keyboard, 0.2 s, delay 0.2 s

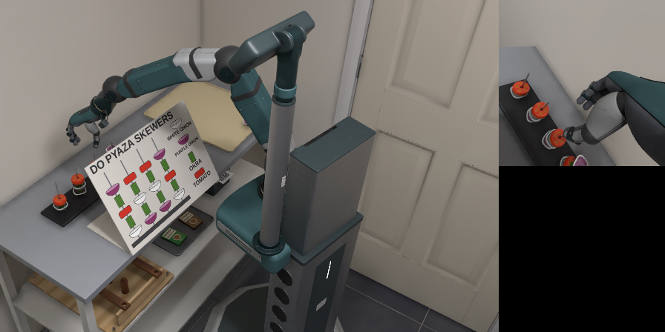R -443 1141 1376, -1 100 0, -97 0 23, 46, tips 15 16 125, 21 78 125, 4 77 125. Base. Camera 1345, 3 66 75, 100 -5 0

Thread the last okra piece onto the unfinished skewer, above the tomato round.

> d29 f2 w39 e5
